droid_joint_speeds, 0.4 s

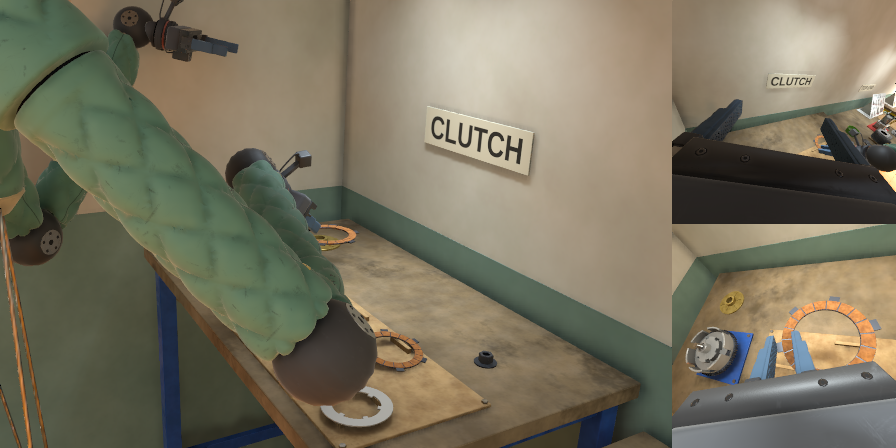R joints 35 30 -65 117 2 -73 -116, 711 22 991, 75 21 -63, 20 -98 -8, 22. L joints 19 11 24 124 67 -85 151, 720 349 1299, 74 -65 -18, -66 -75 2, 110. Torso joints 884. Camera -54 -1024 1416, 59 74 -31, 79 -61 4

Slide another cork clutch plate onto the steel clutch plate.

[0.01, -0.50, -0.07, -0.35, -0.32, -0.30, 0.18, 1.00, 0.00, 0.00, 0.00, 0.01, 0.00, 0.00, 0.00, 0.00, 0.001]
